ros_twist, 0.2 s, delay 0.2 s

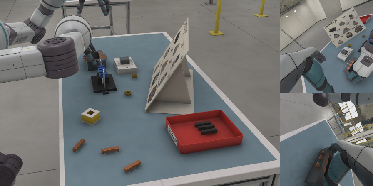R 490 492 41, 40 16 -90, -37 93 0, 119, tips 22 -20 148, 30 140 147, 6 138 152. L 465 627 240, 0 0 -100, -100 0 0, 119, tips 21 14 152, 30 -130 154, 6 -130 154. Base. Camera 949 -972 676, -13 86 -49, 99 15 0

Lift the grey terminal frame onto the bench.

right_twist: {linear: {x: 0.000, y: -0.002, z: 0.167}, angular: {x: 0.00, y: 0.00, z: 0.00}}
right_gripper: {position: 0.119}
right_thumb: {thumb_x: -0.004, thumb_y: -0.025, thumb_z: -0.013}
right_index: {index_x: 0.000, index_y: 0.028, index_z: -0.017}
right_middle: {middle_x: 0.000, middle_y: 0.024, middle_z: -0.020}
left_twist: {linear: {x: 0.000, y: 0.000, z: 0.000}, angular: {x: 0.00, y: 0.00, z: 0.00}}
left_gripper: {position: 0.119}
left_thumb: {thumb_x: 0.000, thumb_y: 0.000, thumb_z: 0.000}
left_index: {index_x: 0.000, index_y: 0.000, index_z: 0.000}
left_middle: {middle_x: 0.000, middle_y: 0.000, middle_z: 0.000}
cmd_vel: {linear: {x: 0.000, y: 0.000}, angular: {z: 0.00}}
